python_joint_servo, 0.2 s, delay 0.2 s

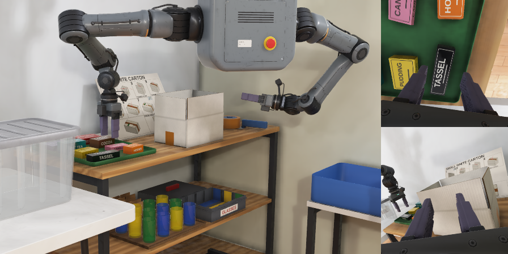R joints 52 71 -121 114 51 32 -115, 375 -187 212, 51 85 14, 85 -49 -16, 40. L joints 99 87 -129 124 -64 -15 -122, 287 424 101, 0 0 -100, -91 -42 0, 57. Torso joints 560. Base. Camera -1909 893 551, 92 -34 -19, -34 -94 1
right.servo_j([0.903, 1.244, -2.105, 1.981, 0.892, 0.560, -1.999])
right.gripper.move(0.040)
left.servo_j([1.731, 1.518, -2.246, 2.160, -1.125, -0.268, -2.132])
left.gripper.move(0.057)
torso.move(0.560)
base.move(0.000, 0.000, 0.000)

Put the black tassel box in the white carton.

right.servo_j([0.903, 1.244, -2.105, 1.979, 0.894, 0.561, -1.999])
left.servo_j([1.619, 1.518, -2.301, 2.022, -0.937, -0.274, -2.346])
